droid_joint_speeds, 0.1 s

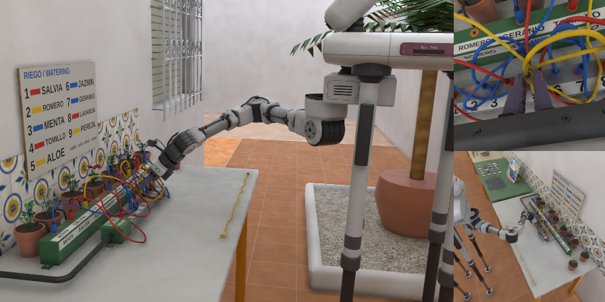R joints 45 93 -103 111 46 -57 73, 844 98 97, 67 12 -73, 17 -98 0, 12. Torso joints 653. Base. Camera 89 1435 592, 31 -92 -23, -95 -32 2

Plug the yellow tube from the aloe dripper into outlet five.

[-0.01, 0.02, -0.02, 0.01, -0.09, 0.06, 0.09, 1.00, -0.031, 0.000, 0.000, 0.00]
